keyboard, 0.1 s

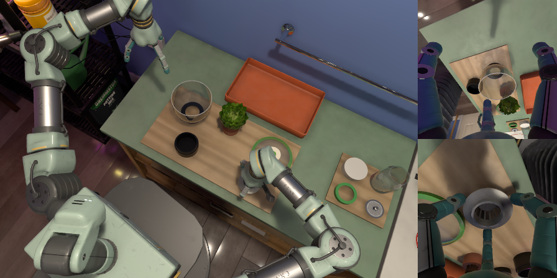R 179 1017 252, 0 100 0, -100 0 6, 79, tips 0 -46 147, 41 25 147, -41 24 146. L -172 810 639, 0 100 0, 31 0 95, 142, tips 0 82 147, 71 -41 147, -71 -41 147. Base. Camera 1070, 3 92 38, 100 -3 0

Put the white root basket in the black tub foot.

R> r2 x16 thumb 0 2 0 index -5 -3 0 middle 5 -3 0
